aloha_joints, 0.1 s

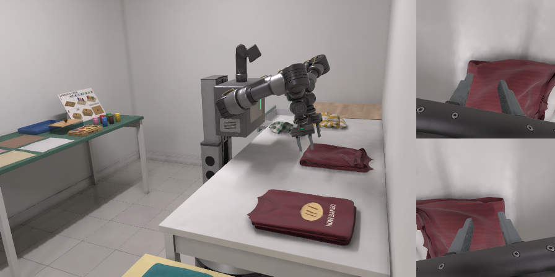R joints 115 15 -111 132 -69 -2 105, 430 -123 934, 22 0 -98, -96 -15 -22, 45. L joints 114 14 -109 130 -71 -2 105, 432 114 934, 22 0 -98, 96 -16 21, 46. Torso joints 676. Base. Camera 707 -1820 1495, -42 86 -28, 91 42 -5
[1.985, 0.249, -1.900, 2.271, -1.236, -0.030, 1.830, 0.42, 2.013, 0.262, -1.940, 2.298, -1.199, -0.041, 1.841, 0.41, 0.676, 0.000, 0.000, 0.000]

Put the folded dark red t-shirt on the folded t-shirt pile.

[1.931, 0.218, -1.917, 2.320, -1.231, -0.091, 2.027, 0.42, 1.971, 0.228, -1.973, 2.349, -1.174, -0.101, 2.035, 0.41, 0.676, 0.000, 0.000, 0.000]
